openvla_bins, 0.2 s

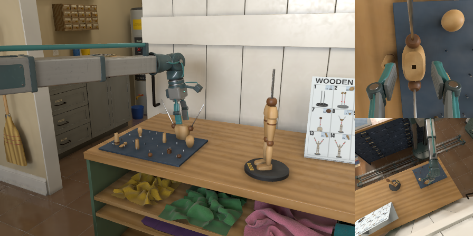R 19 4 1254, 15 96 22, -46 27 -85, 49. Base. Camera 474, -2 -95 -30

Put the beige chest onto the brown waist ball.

128 131 129 128 128 128 130 128 128 128
